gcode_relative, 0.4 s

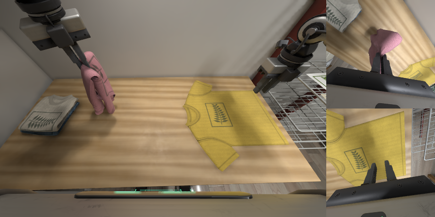R 437 -381 958, 0 0 -100, 2 -100 0, 24. L 422 240 1076, 7 0 -100, 51 -86 4, 5. Base. Head 0 54. Camera 113 0 1283, 58 0 -81, 0 -100 0

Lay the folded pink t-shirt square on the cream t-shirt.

T2 G91 G1 X7.1 Y40.2 Z3.4 A-1.2 B-1.9 C8.7 S4.9
